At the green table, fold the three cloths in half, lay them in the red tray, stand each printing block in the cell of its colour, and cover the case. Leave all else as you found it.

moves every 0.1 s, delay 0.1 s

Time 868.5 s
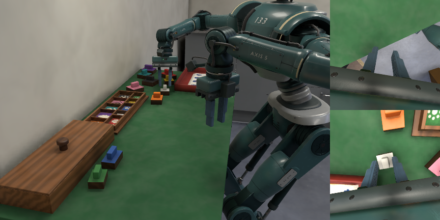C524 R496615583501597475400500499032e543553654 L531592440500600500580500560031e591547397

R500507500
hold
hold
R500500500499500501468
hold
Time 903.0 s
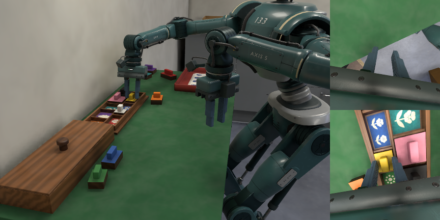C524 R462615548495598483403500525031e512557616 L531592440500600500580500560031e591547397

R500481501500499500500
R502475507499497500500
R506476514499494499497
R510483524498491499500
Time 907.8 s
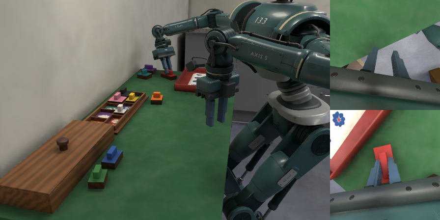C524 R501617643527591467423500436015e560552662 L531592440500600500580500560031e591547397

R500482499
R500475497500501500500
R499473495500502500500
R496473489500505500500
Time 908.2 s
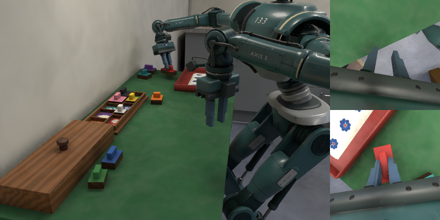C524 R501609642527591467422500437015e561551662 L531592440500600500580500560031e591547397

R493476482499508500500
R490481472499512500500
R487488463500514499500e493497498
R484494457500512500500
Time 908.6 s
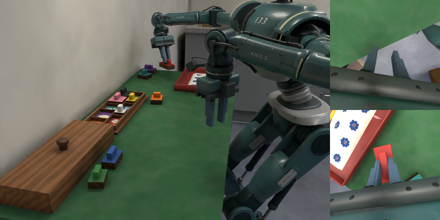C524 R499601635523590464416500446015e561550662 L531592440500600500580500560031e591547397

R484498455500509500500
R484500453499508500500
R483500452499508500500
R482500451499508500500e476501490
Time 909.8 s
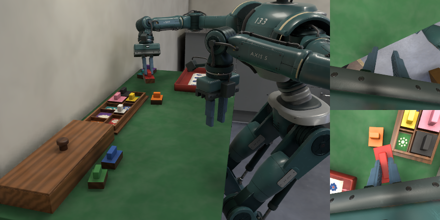C524 R478600576509590458402500480015e533553646 L531592440500600500580500560031e591548397

R484500457500507500500
R484500456500507500500
R483499455500507501500
R482499452500507501500
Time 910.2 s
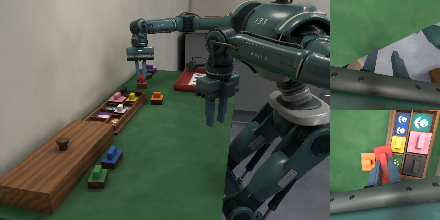C524 R471600557505591458400501491015e522554635 L531592441500600500580500560031e591548397

R482500450499507501500
R482500450500508500500
R481500449500508500500e480495455
R481499449500508501500
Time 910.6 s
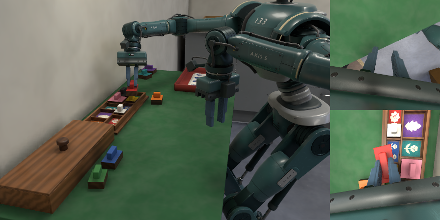C524 R464600539500590457400500500015e513554619 L531592440500600500580500560031e591548397

R482499451499508501500
R484500455500508500500
R484500457500507500500
R485501460500508501500
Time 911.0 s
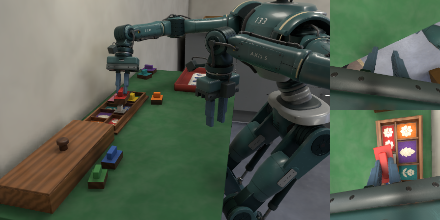C524 R456599516495591458401501513015e507553599 L531592441500600500580500560031e591548397

R487504464500508501500
R490508474500507501500
R492512482499506501500
R495518490
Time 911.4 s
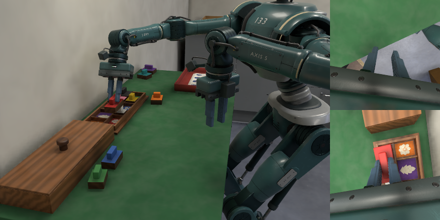C524 R452601503491591459402500522015e506552582 L531592440500600500580500560031e591548397

R498521495500501500500
R499515499
hold
hold
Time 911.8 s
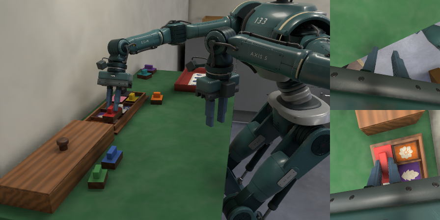C524 R450609500489590459403500525015e507556578 L531592440500600500580500560031e591548397

hold
R500501500
R501503500
R501505500
R500505501
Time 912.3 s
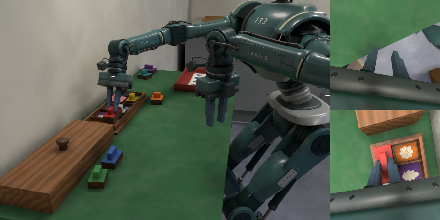C524 R450609500489590459403500525015e507556578 L531592440500600500580500560031e591548397

R500505500
R500505500
R500505500
R500505500
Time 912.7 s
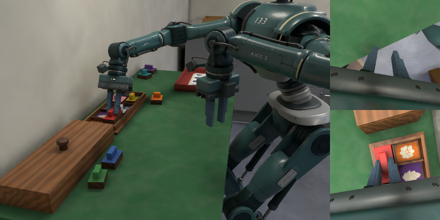C524 R450612500489590459403500525015e507557578 L531592440500600500580500560031e591548397

R500506500
R500506500
R500505500
R500504500
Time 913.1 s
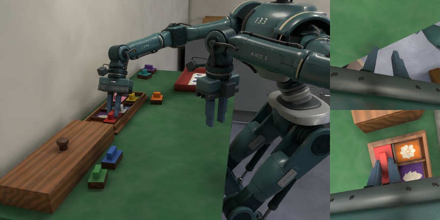C524 R450614500489590459403500525015e508559578 L531592440500600500580500560031e591548397

hold
hold
hold
R500500500500500500516
hold
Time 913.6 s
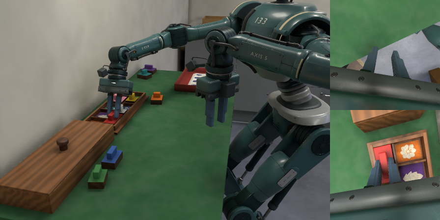C524 R450615500489591459403500525015e508559577 L531592440500600500580500560031e591548397

hold
hold
hold
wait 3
R500491500
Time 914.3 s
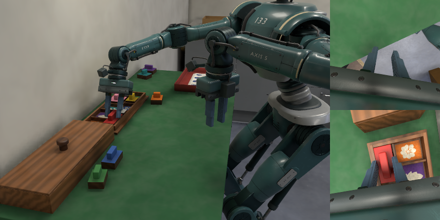C524 R450615500489590459403500525031e508559577 L531592440500600500580500560031e591548397

R500482501
R501477505500501500500
R502479511500502500500
R503484520500502500500
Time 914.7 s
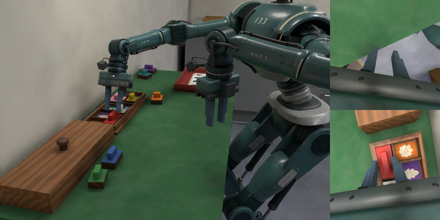C524 R451608502489591459403500526031e507556579 L531592440500600500580500560031e591548397

R504490529500503500500
R505494536
R505497540500502499500
R506498544500503499500
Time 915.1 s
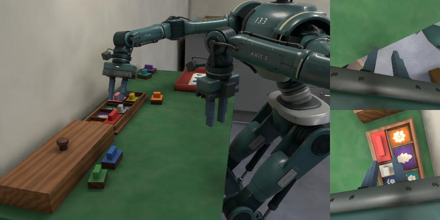C524 R452603514487590459404499529031e506554593 L531592440500600500580500560031e591548397

R507499548500503499500
R507498550500503500500
R507498551500503500500
R507499552500503500500
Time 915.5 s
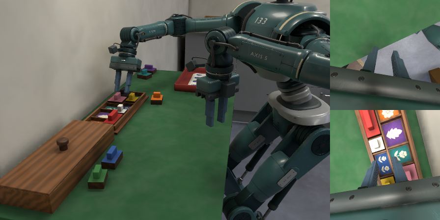C524 R455603535485590460406499534031e510553612 L531592440500600500580500560031e591548397

R507500551500503499500
R506500549500503499500
R506500546
R506500545500502500500e521497529
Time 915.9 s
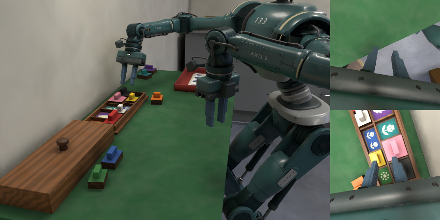C524 R458602556484590460407500538031e518553629 L531592440500600500580500560031e591548397

R506500543500503500500e521494527
R506500542500503500500e522496525
R506500541500502499500
R505500543501502499500
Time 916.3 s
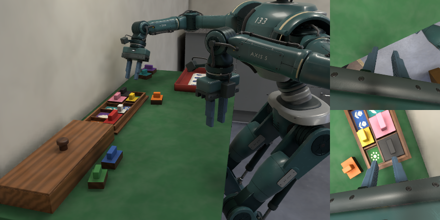C524 R460602574482590461409500541031e527552641 L531592440500600500580500560031e591547397

R505501544501502500500
R506501546500503500500
R507502549500503500500
R507502551500503500500
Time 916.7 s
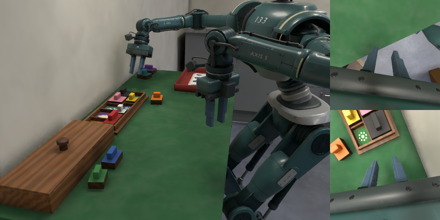C524 R462602590481590462410500544031e537552650 L531592440500600500580500560031e591547397

R506502552500503500500
R506503552
R507503551501502500500
R506503548501503500500
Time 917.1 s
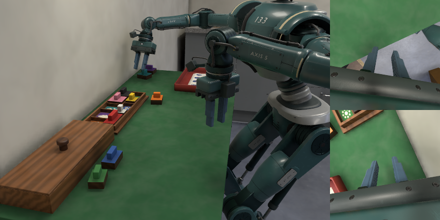C524 R465604615480590462412500547031e547551656 L531592440500600500580500560031e591547397

R506503544500503500500
R505504539500502499500
R505504535500502499500
R503505529500502500500
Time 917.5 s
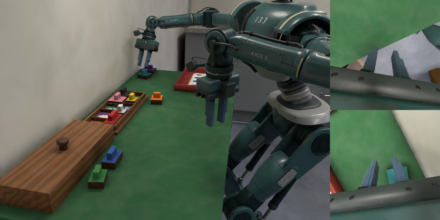C524 R468605631479590463414500550031e554551659 L531592440500600500580500560031e591547397

R503506525
R503509521501501500500
R502511517501501500500
R501508510500501500500
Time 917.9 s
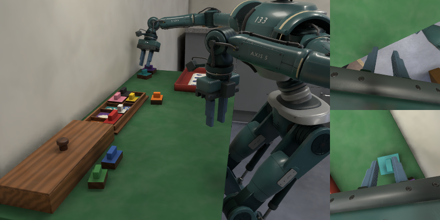C524 R469608643478591464415500552031e556551660 L531592440500600500580500560031e591547397

R500503504
hold
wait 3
R500500499
hold
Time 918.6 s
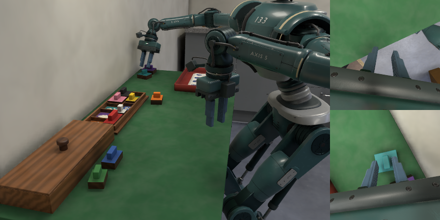C524 R469609645478590464415500553031e556551660 L531592440500600500580500560031e591547397

hold
hold
R500505499
R500510499
R499513499
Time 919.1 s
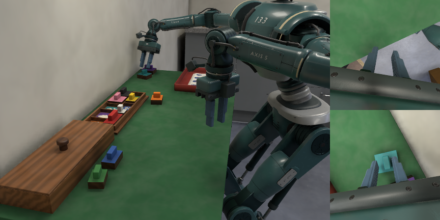C524 R469611644478590464415500553031e556551660 L531592440500600500580500560031e591547397

R499513499
R499513499
R500512500
R499507500
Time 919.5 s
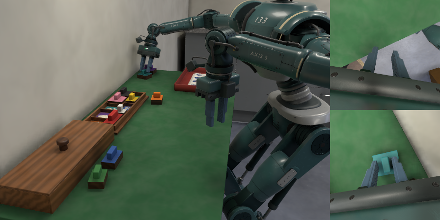C524 R469616644478591464415500553031e555553660 L531592440500600500580500560031e591547397

hold
hold
hold
R500500500500499500469
hold
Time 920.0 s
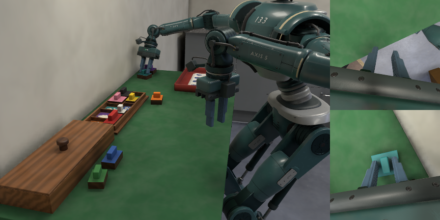C524 R469617644478590464415500553031e554553660 L531592440500600500580500560031e591547397

hold
hold
hold
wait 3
R500491500
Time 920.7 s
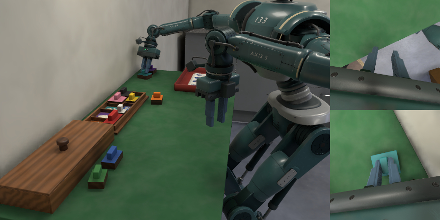C524 R469617644478590464415500552015e554553660 L531592440500600500580500560031e591547397

R500481499
R500473496
R499470493500499500500
R496471485500497500500
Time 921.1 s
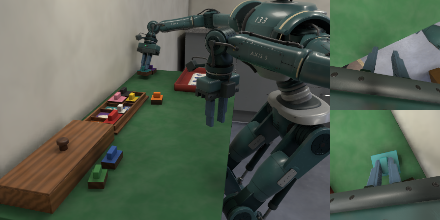C524 R469611643478590464415500552015e555552660 L531592440500600500580500560031e591547397

R494475475500496500500
R491483463500496500500e488495496
R489491455500496500500
R488496449499496500500
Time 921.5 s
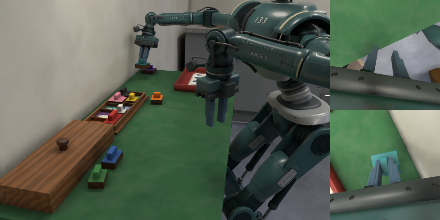C524 R467601633480591463412500548015e553550659 L531592440500600500580500560031e591547397

R489500449499496500500
R489501450500496500500
R489500451500497500500
R489499453500497500500
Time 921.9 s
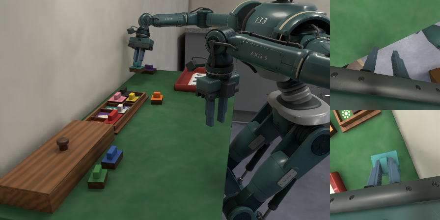C524 R462600612482591461410500543015e544551654 L531592441500600500580500560031e591547397

R490499455499497500500
R490499458499497501500
R490500458500497501500
R490500457500497500500e477499479
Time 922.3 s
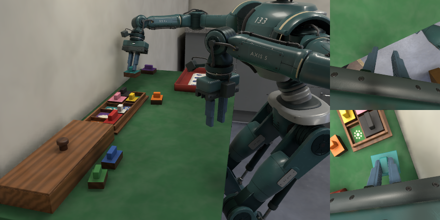C524 R457600593484590460408500539015e534552647 L531592440500600500580500560031e591547397

R490500457500497500500e476496477
R490499454500497500500e476498474
R490499452500497500500
R489499450500497500500
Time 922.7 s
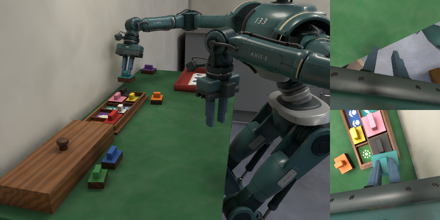C524 R454600577485590460406500535015e524551637 L531592440500600500580500560031e591548397

R488500449500497501500
R488500449500497501500
R489500451499497500500
R489501454499497500500
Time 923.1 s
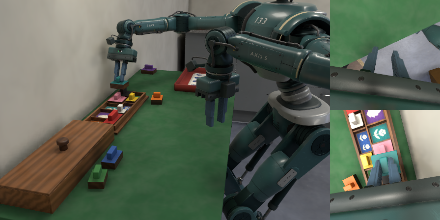C524 R449600556487591460405500531015e514552622 L531592440500600500580500560031e591547397

R490503457500497501500
R492507467500497501500
R495512477500498500500
R497518488500499500500
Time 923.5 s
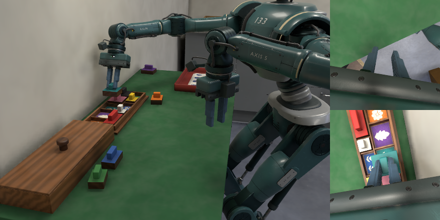C524 R444601536489590459403500526015e508553606 L531592440500600500580500560031e591547397

R499521493
R499514498
hold
hold
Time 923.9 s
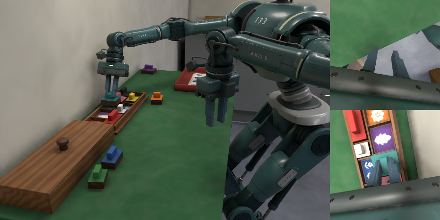C524 R444608532490590459403500525015e508556602 L531592440500600500580500560031e591547397

hold
R500500500
hold
R500502500
R500504500
R500505500
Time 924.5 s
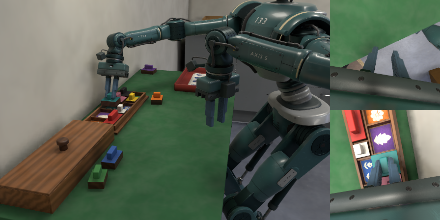C524 R444609532489590459403500525015e508556602 L531592440500600500580500560031e591547397

R500506500
R500506500
R500506500
R500506501
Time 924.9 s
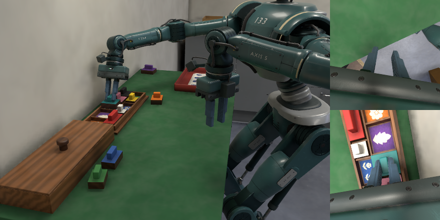C524 R444611532489590459403500525015e508557601 L531592440500600500580500560031e591547397

R500507501
R500506500
R500505499
hold
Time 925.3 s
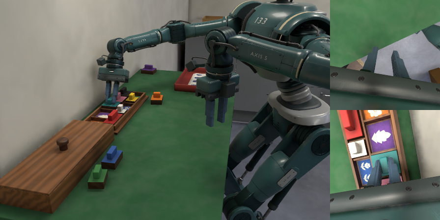C524 R444614532490590459403500525015e508559601 L531592440500600500580500560031e591547397

hold
hold
R500500500500500500516
hold
hold
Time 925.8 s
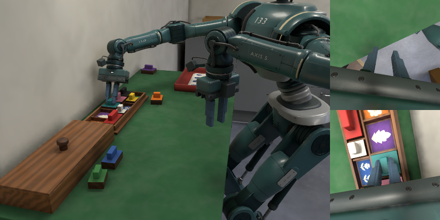C524 R444615532489590459403500525017e508559601 L531592440500600500580500560031e591547397

hold
hold
hold
R500490500
R500481501
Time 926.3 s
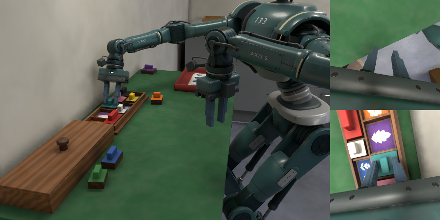C524 R443615532489590459403500525031e508559601 L531592440500600500580500560031e591547397

R500477504500503500504
R502482508500507500500
R503486516499511501500
R505490524499513501497
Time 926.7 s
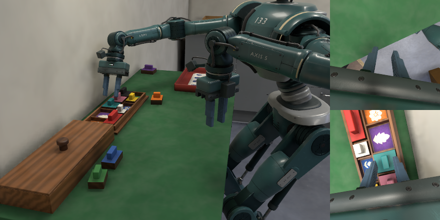C524 R444607533487590459404500530035e508555604 L531592440500600500580500560031e591547397

R507494532499515501500
R508496536499516501500
R509498542499517501500e519494541
R510498547499518501500e522491542
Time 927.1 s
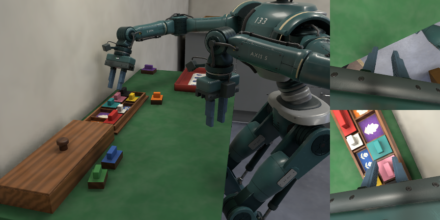C524 R446604546477589462413499549032e513553619 L531592440500600500580500560031e591547397

R512498551499518501500e527494543
R513499554499518501500e529498540
R512499554500517501500e530496536
R511500552500516501500
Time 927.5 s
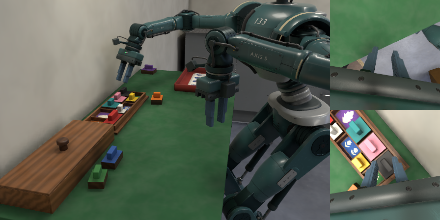C524 R451603567466588468429498570032e523551637 L530592440500600500580500560031e591548397

R511499549499516501500
R511500547499516501500
R510500545500515501500
R509500544500514500500
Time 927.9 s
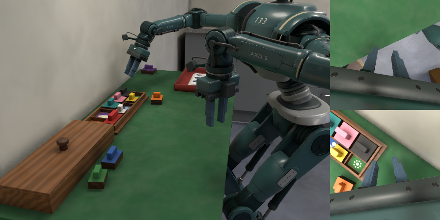C524 R456602588457587476448497585032e536550649 L531592441500600500580500560031e591547397

R509500543499514500500
R510501544499514501500
R510501546500514501500
R511501548500515501500
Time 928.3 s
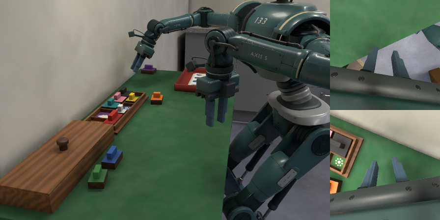C524 R460603607452586485466498594032e548550657 L531592440500600500580500560031e591547397

R511501550500516501500
R511502552499516501500
R511502554499516501500
R511503554500516501500
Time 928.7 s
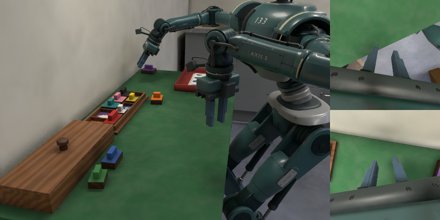C524 R464603628449586495488498599032e560549662 L531592440500600500580500560031e591547397

R511503551500516501500
R510503547500515501500
R509504542499514501500
R508505537499512501500
